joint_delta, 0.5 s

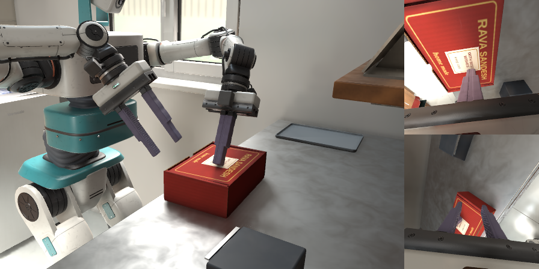R joints 125 66 -109 133 -101 67 -35, 466 -210 156, 59 17 -79, -76 -22 -61, 50. L joints 102 11 -101 72 -63 60 -34, 535 -86 91, 5 -47 -88, 100 2 4, 0. Torso joints 301. Base. Camera 880 -791 404, -46 83 -30, 87 49 3

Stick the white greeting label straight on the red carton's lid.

R499500500500500500501500 L527533483612452449576501 B500500500
